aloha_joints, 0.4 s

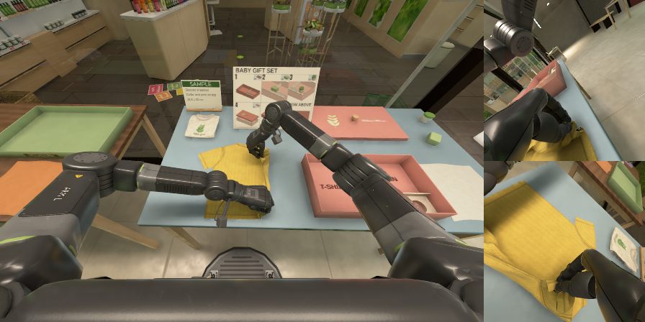R joints 60 18 -58 69 69 -83 -49, 521 -78 63, 0 -28 -96, 2 96 -28, 0, tips 17 41 126, 21 53 126, 7 52 127, -13 47 122, -28 49 109. L joints 66 28 -106 109 71 -16 -14, 286 -86 32, -1 -34 -94, 5 94 -34, 0, tips 14 -39 124, 19 -52 125, 3 -49 127, -13 -47 122, -28 -49 109. Torso joints 329. Base. Head 0 52. Camera 75 0 615, 60 0 -80, 0 -100 0
[1.156, 0.494, -1.852, 1.899, 1.239, -0.285, -0.246, 0.00, 0.014, -0.039, 0.124, 0.019, -0.052, 0.125, 0.003, -0.049, 0.127, -0.013, -0.047, 0.122, -0.028, -0.049, 0.109, 1.040, 0.307, -1.005, 1.196, 1.212, -1.447, -0.849, 0.00, 0.017, 0.041, 0.126, 0.021, 0.053, 0.126, 0.007, 0.052, 0.127, -0.013, 0.047, 0.122, -0.028, 0.049, 0.109, 0.329, 0.000, 0.000, 0.000, -0.002, 0.909]

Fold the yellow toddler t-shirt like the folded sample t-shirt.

[1.052, 0.573, -1.785, 1.881, 1.630, -0.227, -0.743, 0.00, 0.019, -0.070, 0.109, 0.019, -0.035, 0.118, 0.005, -0.038, 0.120, -0.013, -0.048, 0.122, -0.028, -0.050, 0.109, 1.087, 0.155, -1.080, 1.011, 1.167, -1.467, -0.908, 0.00, 0.019, 0.078, 0.108, 0.019, 0.031, 0.116, 0.005, 0.039, 0.120, -0.013, 0.048, 0.122, -0.028, 0.049, 0.109, 0.329, 0.000, 0.000, 0.000, -0.001, 0.909]
